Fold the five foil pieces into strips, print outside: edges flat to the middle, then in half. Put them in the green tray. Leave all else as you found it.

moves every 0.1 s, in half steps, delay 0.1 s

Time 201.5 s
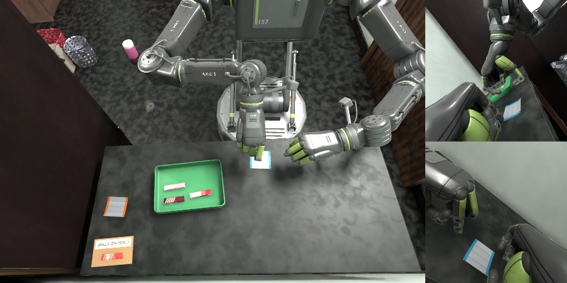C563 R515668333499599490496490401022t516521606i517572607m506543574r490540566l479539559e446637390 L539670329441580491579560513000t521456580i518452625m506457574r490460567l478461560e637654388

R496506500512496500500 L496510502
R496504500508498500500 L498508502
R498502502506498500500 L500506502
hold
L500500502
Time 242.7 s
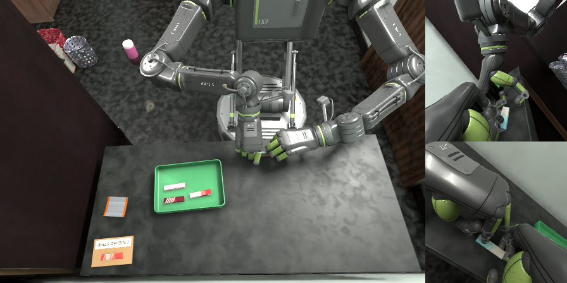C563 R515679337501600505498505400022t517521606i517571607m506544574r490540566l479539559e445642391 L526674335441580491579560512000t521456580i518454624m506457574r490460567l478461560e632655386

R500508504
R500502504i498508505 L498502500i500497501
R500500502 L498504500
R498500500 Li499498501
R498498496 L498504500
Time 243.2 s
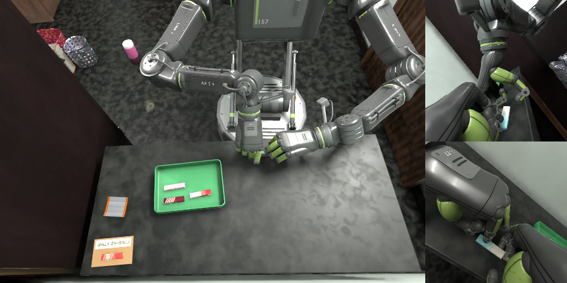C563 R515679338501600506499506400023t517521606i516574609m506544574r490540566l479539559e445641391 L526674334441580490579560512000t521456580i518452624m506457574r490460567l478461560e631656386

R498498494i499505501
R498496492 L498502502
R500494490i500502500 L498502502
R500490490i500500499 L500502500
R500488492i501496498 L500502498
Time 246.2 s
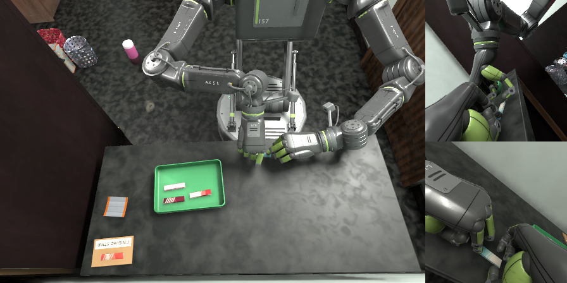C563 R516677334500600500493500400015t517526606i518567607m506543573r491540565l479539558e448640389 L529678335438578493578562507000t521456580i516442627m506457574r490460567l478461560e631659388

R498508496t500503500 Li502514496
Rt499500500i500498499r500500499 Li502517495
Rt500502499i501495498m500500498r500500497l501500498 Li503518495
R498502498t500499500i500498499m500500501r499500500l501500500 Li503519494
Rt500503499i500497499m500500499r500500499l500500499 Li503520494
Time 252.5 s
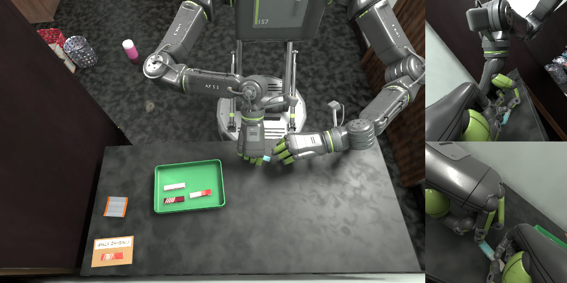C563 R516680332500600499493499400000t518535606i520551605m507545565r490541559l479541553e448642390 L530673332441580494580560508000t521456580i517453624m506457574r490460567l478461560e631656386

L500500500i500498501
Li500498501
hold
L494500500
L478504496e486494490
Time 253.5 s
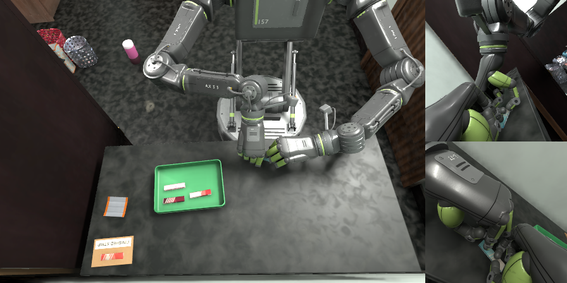C563 R516680332500600499493499400000t518535606i520551605m507545565r490541559l479541553e448642390 L526676331441580494580560508000t521456580i518452625m506457574r490460567l478461560e627657384

L502510502
Li499501500
hold
Li500502499
L500510500
L502516500
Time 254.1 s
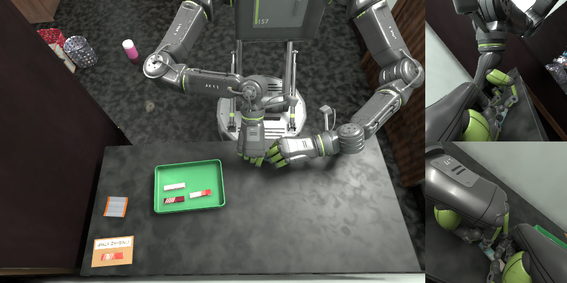C563 R516680332500600499493499400000t518535606i520551605m507545565r490541559l479541553e448642390 L526677331440580494579560508000t521456580i517452625m506457574r490460567l478461560e627657384

L504524500i499500500
L506532500
L506540502i500501500
Rt500503499i500498501r500501499 L506546500i500505499
L504548500i501506498
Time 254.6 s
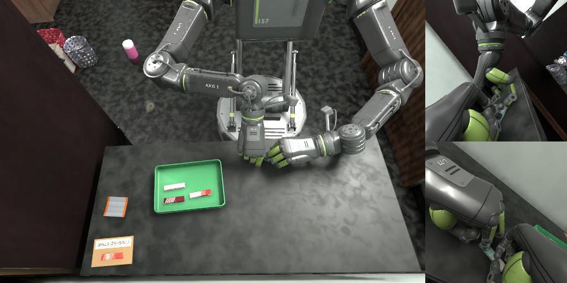C563 R516680332500600499493499400000t518536605i520551605m507545565r490541559l479541553e448642390 L527678331439579493579561507000t521456580i516445626m506457574r490460567l478461560e627659385

L500550500
L498552498i501510497
Rt500503499 Li502512497
Ri500498501m500500499l500500499 Li502513496
Rr500501499 Li502514496
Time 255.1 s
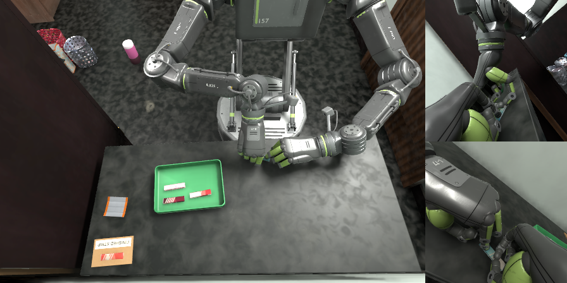C563 R516680332500600499493499400000t518537605i520550605m507545565r490542558l479541553e448642390 L528678331438578493578563507000t521456580i516442627m506457574r490460567l478461560e628660386

Rm500500499 Li503516495
Rt500504499l500501499 L494546498i503518494
Rr500500499 L486536496i503520494
L478526496i503521493
L478516494i503519493
L482510496i503518492
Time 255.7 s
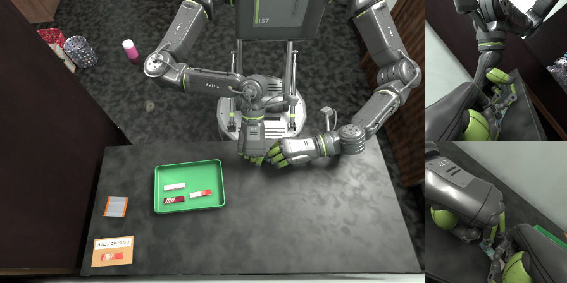C563 R516680332500600499493499400000t517537606i520549605m507544564r490543557l478542551e448642390 L526677331438578493578562507000t521456580i517449626m506457574r490460567l478461560e626659385

R498508500t500502499i499502501m500500502r500499502l500500501 L488512498i503515493
R496506500t500497500i498510502m500500505r500499504l501498505 Li502511495
Rt500491500i498516502m500499509r500499505
R498504498t500492500i498518503r500499504l500499503 Li501508496
Rt500493501i498516503m500500505l500500502
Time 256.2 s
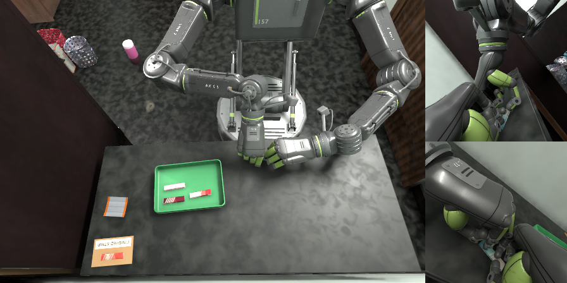C563 R516680332500600499493499400001t518533606i519555605m507544569r490541560l479540555e448642390 L524676330440579494579561508000t521456580i518458622m506457574r490460567l478461560e625658384

Rt500497501i498512503r500500502
Ri499505502r500500502l500500502 Li500507497
R498500502t500500501i499501501r500499503l501499503 Li500506497
R498494502t500503500i500496500m500500498r500499501l501499501
R498488500500506500500t500504499i500495499m500500497r500500497l501500498 Li500505498
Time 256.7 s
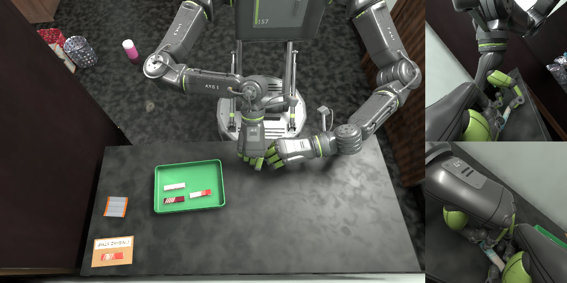C563 R516680332500600500493499400015t517527606i517570607m507544574r490541564l478540558e448642390 L524676330440580494579561508000t521456580i519458622m506457574r490460567l478461560e625658384

R498486498500520500500i501495499m500500497r500500497 Li497504498
R498492498500532500500i500498499m500500497r500500497l501500497 Li497503498
R496498496500536500500t500497501i500501501m500500503r500500502l500500502
R496504496500532500500t500497501i500501501r500500502l500500502 Li499502499
R498506498500520500500l500500502 Li498501500
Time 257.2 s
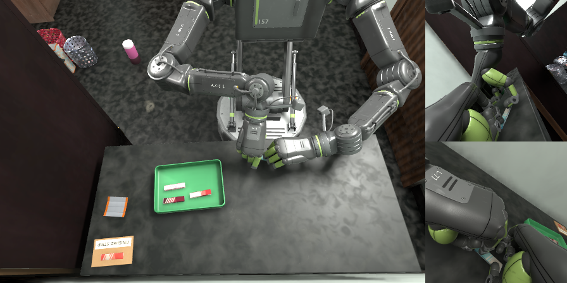C563 R515678332500600499473500404009t517531606i518565607m507544571r490540562l479539556e452641387 L524676330440580494579560508000t521456580i518457623m506457574r490460567l478461560e625658384

R498506502r500500502l500500502
Rr500500502 Li498500500
Li499502499
Li498501499
Li498500500
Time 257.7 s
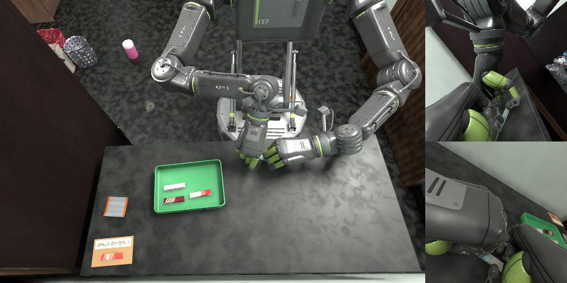C563 R515679331500600499465499406012t517529606i518566607m507544574r490540566l479539560e454642387 L524676330440580494579560508000t521456580i518455623m506457574r490460567l478461560e625658384

hold
Li498501500
R498496502 Li497498500
R498496504
Li498500500
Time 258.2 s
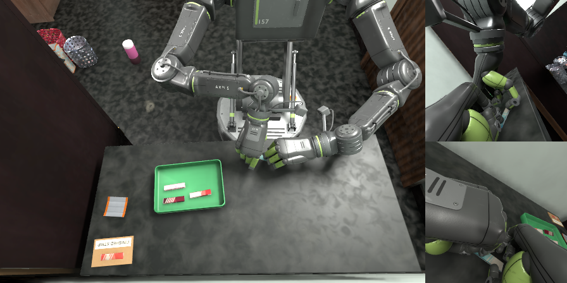C563 R515679332500600499465499406012t517528606i518566607m507544574r490540566l479539560e454642387 L524676330440580494579560508000t521456580i518455624m506457574r490460567l478461560e625658384

Li497500500
Li498501500
Li498503499
hold
Li498505498
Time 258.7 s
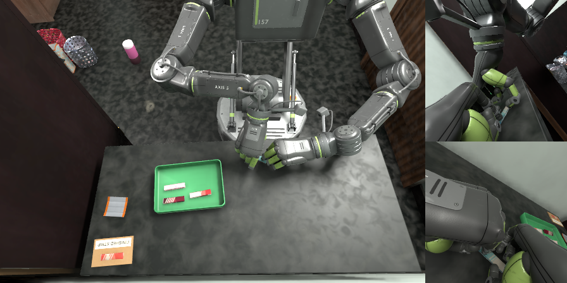C563 R515679332500600500465500406012t517528606i518566607m507544574r490540566l479539560e454642387 L524677330440580494579560508000t521456580i516449626m506457574r490460567l478461560e625658384

Li499506498
hold
R496498500500496500500
R490496496500488500500 Li499507497
R486496496500484500500 Li500508497
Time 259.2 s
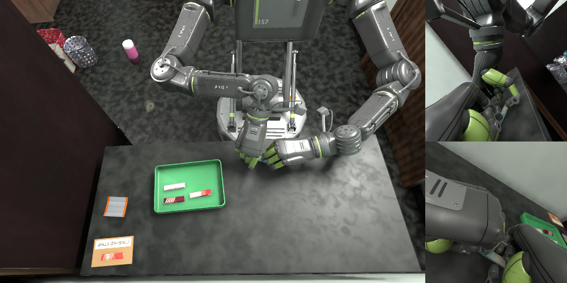C563 R515679332500600500466499406012t517528606i518566607m507544574r490540566l479539560e453642387 L524677330440580494579560508000t521456580i517449626m506457574r490460567l478461560e625658384

R490504498500490500500
R498510500 Li501510496
R500510502
R500506502 Li501511496
R500506502 Li501511496
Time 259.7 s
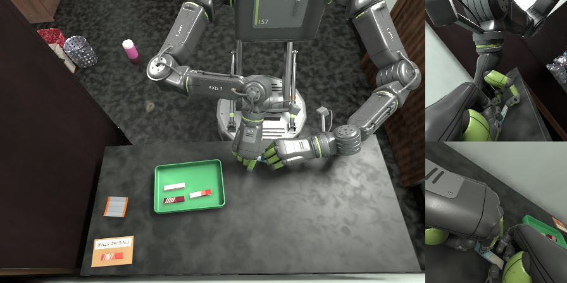C563 R513680331500600500473499404011t517529606i518566607m507544574r490540566l479539560e450642388 L524677330440580494579560508000t521456580i517450625m506457574r490460567l478461560e625658384

Rt500503500i500497501
Rt500505501i500496501 Li501509496
Ri500496501
Rt500503500i500496500 Li501509496
Rt500497500i500495500 Li502512496
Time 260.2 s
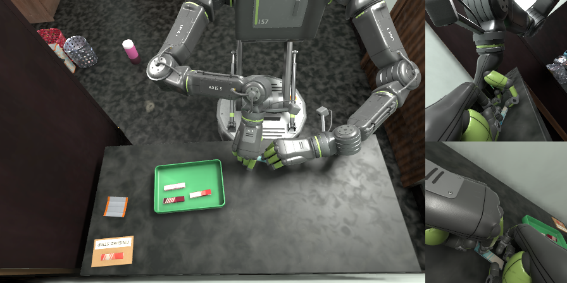C563 R513680331500600499473499404007t517532606i518563607m507544574r490540566l479539560e450643388 L524677330440580494579560508000t521456580i517450625m506457574r490460567l478461560e625658384

Li501511496
Ri500496501 Li502513495
Ri500496501 Li501510496
Ri500496501 Li501510496
Ri500495500
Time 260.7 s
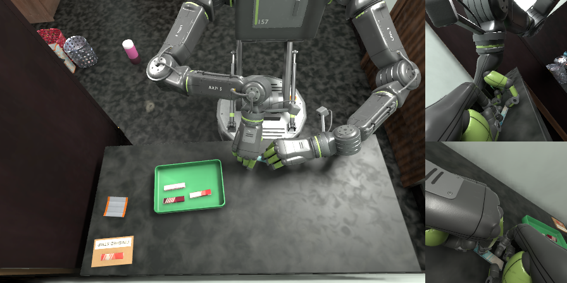C563 R513680331500600499473499404007t517529606i518557608m507544574r490540566l479539560e450643388 L523677330440580494579560508000t521456580i517451625m506457574r490460567l478461560e625658384

Rt500501500i500499500 Li502511495
Rt501504499i501497499m500500498r500500498l500500498
Rt501505498i501498498m500500497r500500497 Li502511495
Ri501496498m500500497l501500497 Li501508497
Rm500500497r500500497 Li501507497
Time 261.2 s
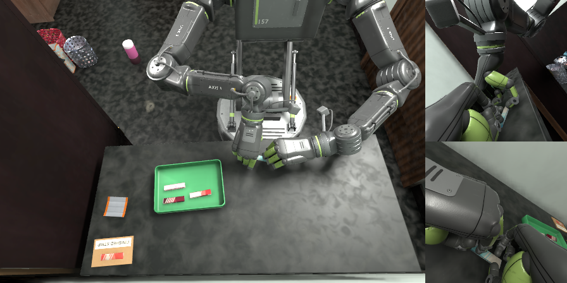C563 R513680331500600499473499404005t518531606i519557608m507544572r490540564l479539558e450643389 L524676330440580494579561508000t521456580i518454624m506457574r490460567l478461560e625658384

Rm500500497r500500497l501501498 Li501509496
Rt499503498m500500497r500500497l500500498
Li502510495
Rm500500497r500500497l500500498
Li502511495
Rt499501499i500495499m500500497r500501498l500501498 L500504502
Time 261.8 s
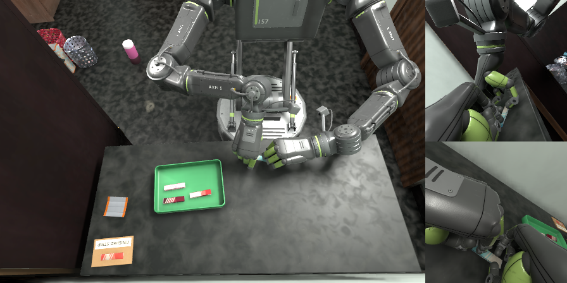C563 R513680331500600499473499404004t518532607i519558608m507544567r490540559l479540554e450643389 L524676330440580494579561508000t521456580i518454624m506457574r490460567l478461560e625658384

Ri500496499m500500499r499502500 L500494502i502512495
Rl500501500 L504488500500510498500i501510495e494486490
R500504502t500500499m500500502r500501502l500500501e500492498 L508486496500520498500i501506496
R500500502r500500502l500500502e500492498 L508484494500524500500i500502499
R500498502i500498499m500500503 L510484494500526500500i498492504
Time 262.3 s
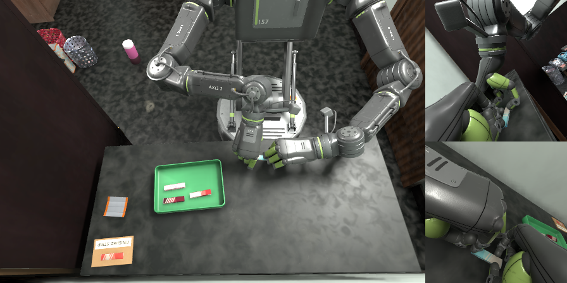C563 R513680331500600499473499404004t517531607i519557607m507544566r490542559l478541553e450642388 L524675330441580498580559502000t521457580i519464619m506457574r490460567l478461560e623656382

R500488504r500499501 L530478492500518500500i498490505
R500474504i500499500r500500501l501499501 L550470488
R492460498498498500500i500498500m500500501r500500501 L548474492500498500500i499496501
R480456492498494500500t500501500i500499500r500500501 L530486500500496500500
R458458480498490500500l500500501 L518494504500492500500
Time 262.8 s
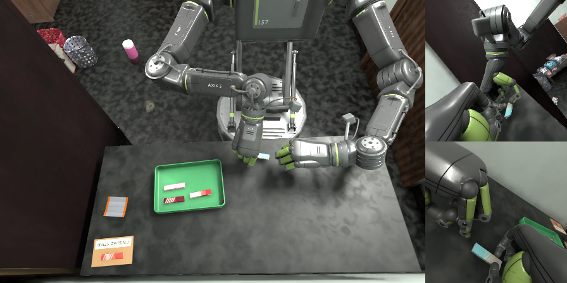C563 R512675331500600499474499404004t518531606i519555608m507544568r490541561l479540555e450639388 L533669327441580506580560493000t521456580i517454624m506457574r490460567l478461560e622652380

R440466468498486500500i500499500m499500501 L518496504500490500500i500498501
R428478462498484500500 L520498506500488500500i500498501
R422490460496482500500t500501499i500498499 L522496506500488500500
R420498460496482500500e456494532 L522498506500488500500
R422498460496482500500 L522498506500488500500
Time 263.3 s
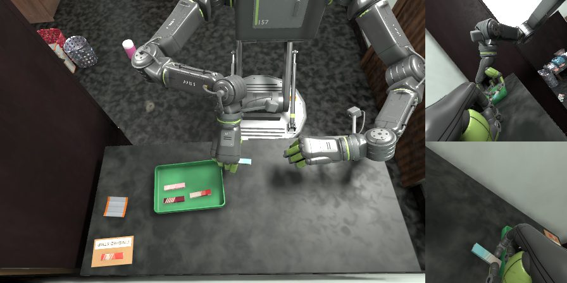C563 R496668322500600498487498401003t518532606i519555608m506544569r490541562l478540556e439636394 L539668328440580500580560500000t521456580i518453624m506457574r490460567l478461560e630653384

R420496458496482502500 L522498506500488500500e530496516
R424498460496482500500 L522498506500490500500e528494514
R426506462496482500500 L522498506500490500500
R432518466496484500500 L522498506500488500500
R456530478496490500500 L522498506500488500500
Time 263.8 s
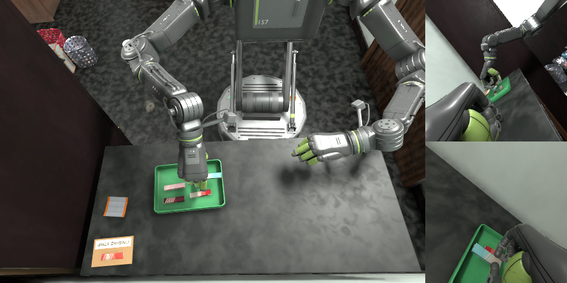C563 R475669311500600496504495400003t518532606i519555608m506544569r490541562l478540556e432635400 L545668329441580494580560509000t521456580i518453624m506457574r490460567l478461560e638653389

R482540492 L522498506500488500500
R498534500 L518496504500490500500
R502524502 L514498504500494500500
R502514502
R502510502r500500501 L504498502
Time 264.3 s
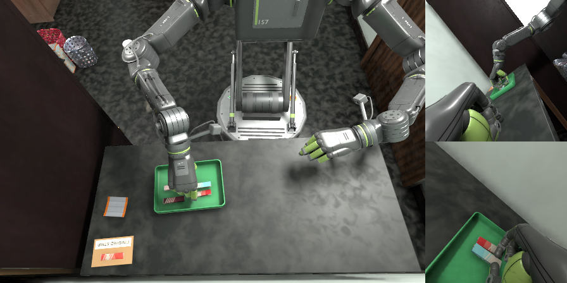C563 R469677308501600494508494401003t518532606i519555608m506544569r490541562l478540556e431639402 L550668329442580488579559516000t521456580i518453624m506457574r490460567l478461560e644652393

R500506502i500499500r500500501
Rt500499500i500501500r500500499
Rt500497501i500503500r500500499
Rt500494501i500505500
Rt500493502i499510500m500500502r500500502l500500501
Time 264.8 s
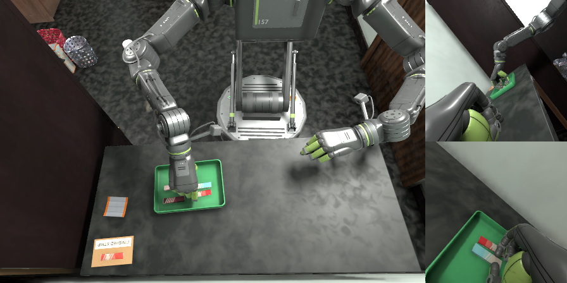C563 R469679307501600494508494401004t518531606i519556607m506544570r490541562l478540556e431640402 L550668329442580488579559516000t521456580i518453624m506457574r490460567l478461560e645652393

Rt500494502i498511501l500500502
Rt499495501i498509501m500500502r500500502l501499502
R500502504i499502501m500500503r500500502l500500502
R500494504t499496501i500498500l500500501
R500484504t500497501i500497500r500500502l500500501
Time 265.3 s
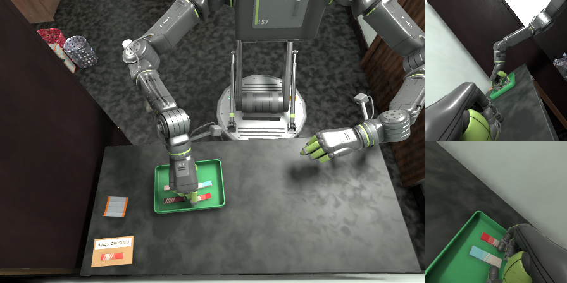C563 R469679307501600494508494401016t517525606i517568608m506544572r490541564l479539558e431640402 L550668329442580488579559516000t521456580i518453624m506457574r490460567l478461560e645652393

R500462502t500499501r500499501
R500446502t501505500r500499501 L500498502
R486448502496502502500t501506500i500499500e492472502
R468460500490506502500t501505499e482482516
R442474500482510502500
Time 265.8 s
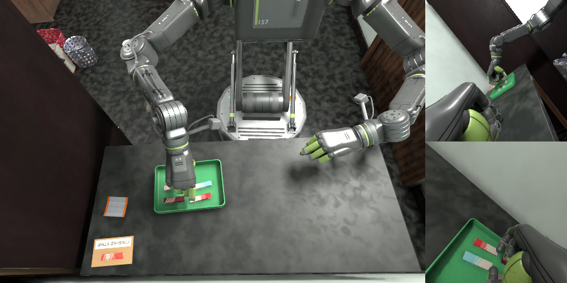C563 R468670308500600493508493401013t517526607i517566608m506543574r490540566l478539559e430636402 L550668329442580488579559516000t521456580i518453624m506457574r490460567l478461560e645652393

R424486498478512502500
R416490498476514500500
R414492498474516502500
R416494498474516502500
R416494498474516502500
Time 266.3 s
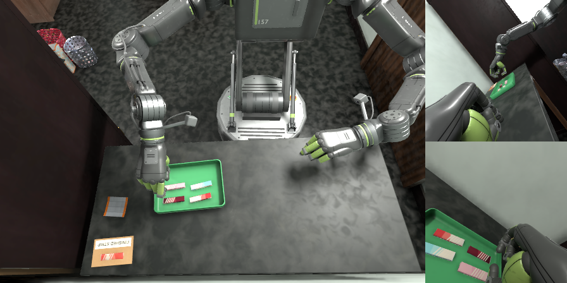C563 R448666306496596473496473404011t518529606i517565608m506543574r490540566l478539559e422637413 L550668329442580488579559516000t521456580i518453624m506457574r490460567l478461560e645652393

R414496498474516502500
R414494498474516502500e482506534
R414494498474516502500e484506534
R418494496474514502500e490512526
R432496498478512502500e494512518
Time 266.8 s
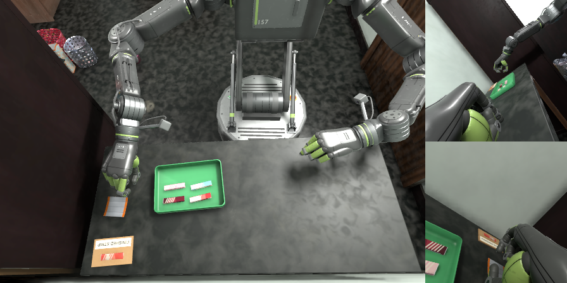C563 R422664304488586450483449416011t518529606i517565608m506543574r490540566l478539559e415640424 L550668329442580488579559516000t521456580i518453624m506457574r490460567l478461560e645652393

R448494498484510502500
R472496500490506502500
hold
hold
hold
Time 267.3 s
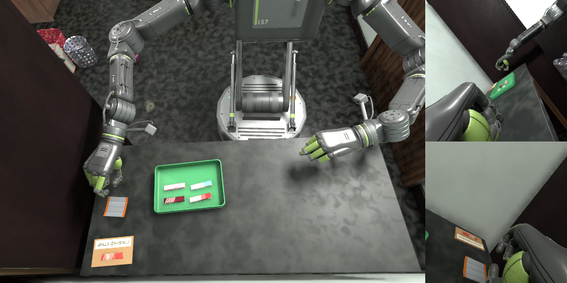C563 R412664303484580442479440423011t518529606i517565608m506543574r490540566l478539559e415641426 L550668329442580488579559516000t521456580i518453624m506457574r490460567l478461560e645652393

hold
hold
R502496502
R504494502 L502496502
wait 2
L502498502
hold
Rt501501501i500502501m500500501
Rt519510503i499510507m500501512r500499503
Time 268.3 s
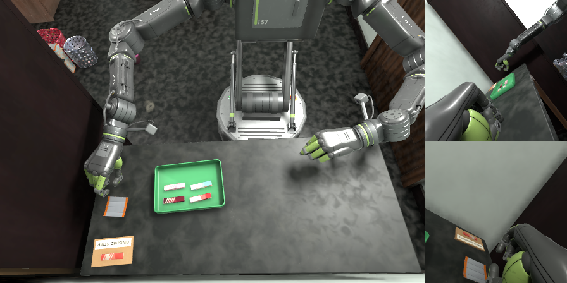C563 R412663304484580442479440423011t518529606i517565608m506543574r490540566l478539559e415641426 L550668329442580488579559516000t521456580i518453624m506457574r490460567l478461560e645652393

Rt539528497i500542508m498521541r499505528l500499510
Rt545545485i503564496m497570548r494541553l494516537
Rt528554472i509561482m499602517r491586539l484557541
Rt499551468i509535480m501582489r490593505l480579515
Rt490531479i507513489r499560483l486565489
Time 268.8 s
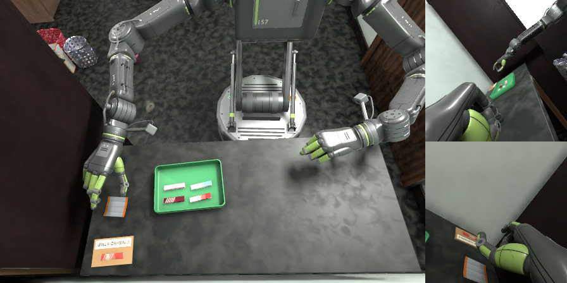C563 R412663304484580442479440423033t568572596i520630609m503610627r484579620l473556598e415641426 L550668330442580488579559516000t521456580i518453624m506457574r490460567l478461560e645652393

Rt490515488i502502499m500509493l496521490 L502498502
Rt499496504i496486514m499486509r503499500l500504496
Rt496482512i490454528m499442518r502466515l502485509
Rt486468515i491424526m501406490r505419503l510449508
Rt474458506i496428512m502418457r506413467l516427484
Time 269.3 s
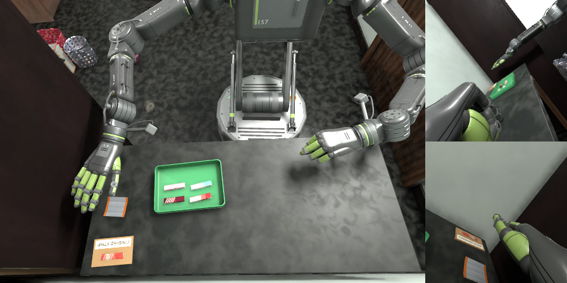C563 R412663304484580442479440423014t558597581i521625614m504625621r483628611l460613594e415641426 L550668330442580488579559516000t521456580i518453624m506457574r490460567l478461560e645652393

Rt470461495i501454500m501457452r506443451l514443461
Rt479473493i501483497r503482464l511476464
Rt488486494i500496499m501499492
Rt495496498i500496499m501500497r500499493l501499494
R500504496t498498499i500496499r500500495l500500496
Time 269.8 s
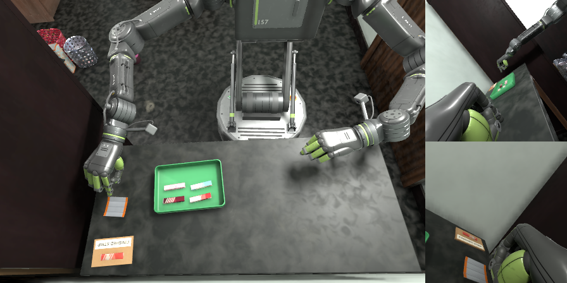C563 R412663304484580442479440423000t524546582i517553626m506543576r490540571l478538564e415641426 L550668330442580488579559516000t521456580i518453624m506457574r490460567l478461560e645652393

R498522480t498498499i500496499l500501497
R496540470l500501498
R496548474
R498544486
R500534496
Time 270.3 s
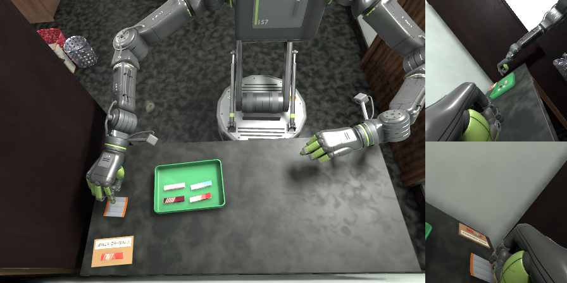C563 R411671298484580443479440423000t521544580i517548625m506543574r490540566l478539560e418645421 L550668329442581488579559516000t521456580i518453624m506457574r490460567l478461560e645652393

R500520500
hold
hold
hold
hold
R506502518
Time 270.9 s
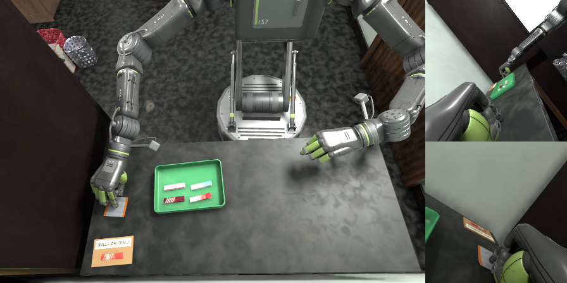C563 R411677298484580442479440423000t521544580i517548625m506543574r490540566l478539560e420648421 L550668330442580488579559516000t521456580i518453624m506457574r490460567l478461560e645652393

R510504536
R512502554
R514502566i501496499
R516502570502498500500
R516502570i501494498
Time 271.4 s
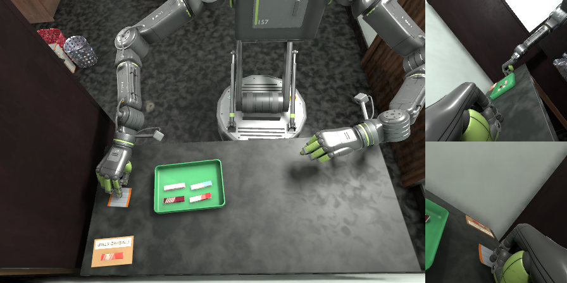C563 R413677308484580442479440423000t521544580i517552626m506543574r490540566l478539560e416649430 L550668330442580488579559516000t521456580i518453624m506457574r490460567l478461560e645652393

R516502570502498498500i501494498e476472558
R516502570i501493498e478466556
R518502572502498500500
R520502570i501494498
R522504568502498500500
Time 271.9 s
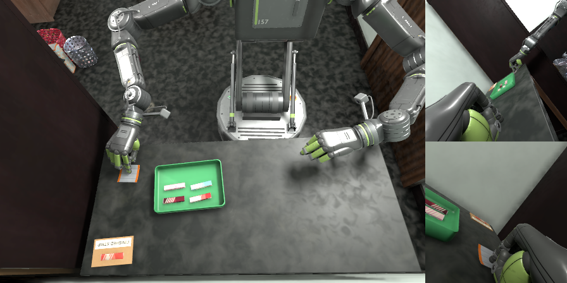C563 R417676326485580442480440423000t521544580i517549625m506543574r490540566l478539560e410641446 L550668330442580488579559516000t521456580i518453624m506457574r490460567l478461560e645652393

R530504564i500496498
R546504548502498498500
R560504530
R568504516502498500500
R572504508i500497499
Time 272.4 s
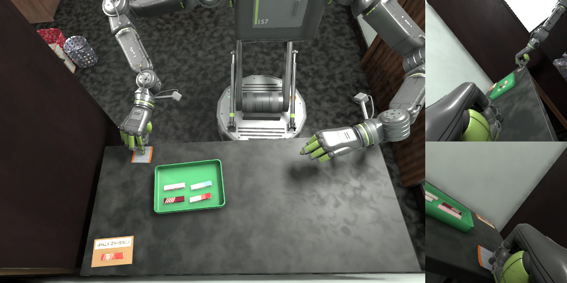C563 R427676339485580442480440423000t521543580i518545624m506543574r490540566l478539560e408634454 L550668330442580488579559516000t521456580i518453624m506457574r490460567l478461560e645652393

R574504504t500501500i499500500
R572504502500498500500i500498499
R572504502500496500500i500499499
R572504502
R572504504e518542464
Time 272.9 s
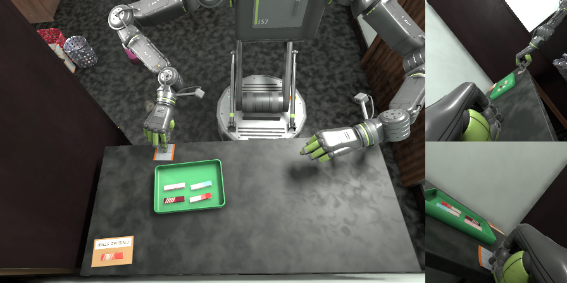C563 R445676340486580441482440422000t521544580i518545624m506543574r490540566l478539560e410644448 L550668330442580488579559516000t521456580i518453624m506457574r490460567l478461560e645652393

R572502504i500499500e520540460
R572502502502498500500
R572502502
R572502502500498500500i499500500
R572502502
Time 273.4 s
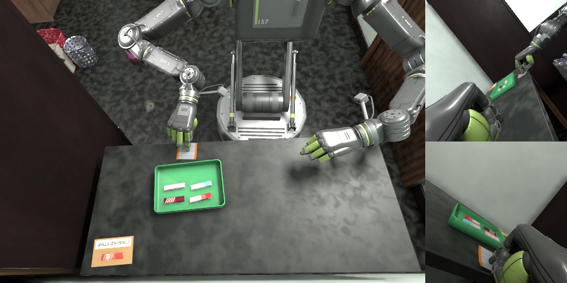C563 R464676340487580442483440422000t521544580i517546624m506543574r490540566l478539560e416655438 L550668330442580488579559516000t521456580i518453624m506457574r490460567l478461560e645652393

R570502504500498500500i499500500
R570502504i500499500
R572502504502498500500e546536454
R572500502
R570500502500498500500
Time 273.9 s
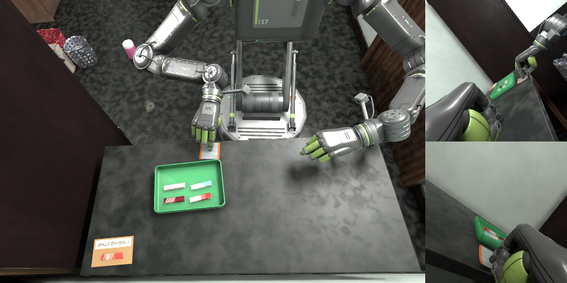C563 R483677340487580441484440422000t521544580i517549625m506543574r490540566l478539560e427667426 L550668330442580488579559516000t521456580i518453624m506457574r490460567l478461560e645652393

R572500502
R568500498500498500500
R568500494e556520458
R566500486500498500500e556514458
R564500478i500497499e558512458
